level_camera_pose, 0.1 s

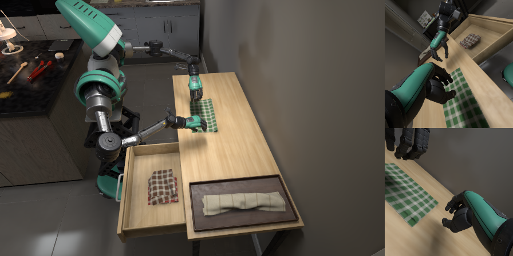R 39 913 923, 37 91 19, 84 -42 33, 21, tips 15 29 124, 21 64 125, 4 65 125, -12 65 121, -28 66 109. L 5 860 1125, 3 100 -7, -8 7 99, 20, tips 15 -29 124, 21 -64 126, 4 -65 126, -13 -65 121, -28 -66 109. Base. Camera 1863, 0 70 71, 100 0 0
R510728481537591519584458533021t500500500i500500500m500500500r500500500l500500500 L501715531503600493492507599020t500500500i500500500m500500500r500500500l500500500 B500500500

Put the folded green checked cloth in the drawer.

R510728481537591519584458533020t500499500i500501500 L502715533500600499493501600020
